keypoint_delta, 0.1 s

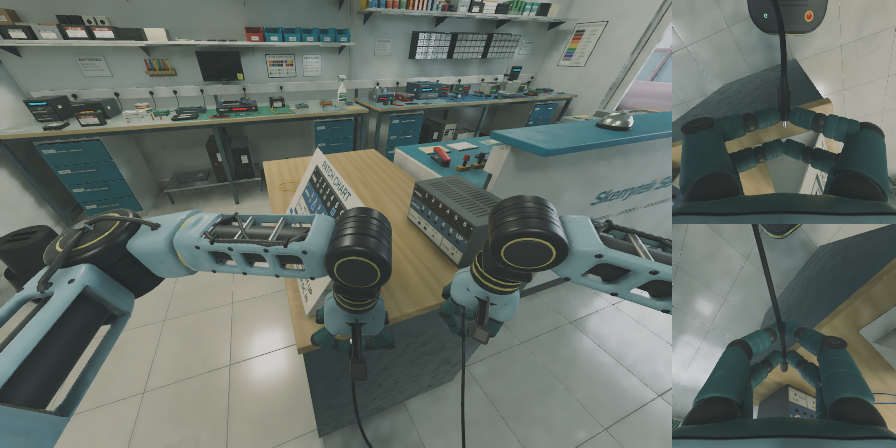R 226 386 225, 5 99 9, -86 0 52, 0, tips 18 -3 132, 19 7 132, -19 9 131, -19 -9 131. L 25 387 192, 0 100 5, -100 0 2, 5, tips 19 11 108, 19 -11 108, -19 -6 107, -19 6 107. Base. Camera 1357, 0 60 80, 100 0 0

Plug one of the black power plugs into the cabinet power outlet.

R500500500504500498496500503t500518490i500473484m500477487r500523487 L500500500505500500494500500t500497499i500504497m500503498r500497498 B502491507
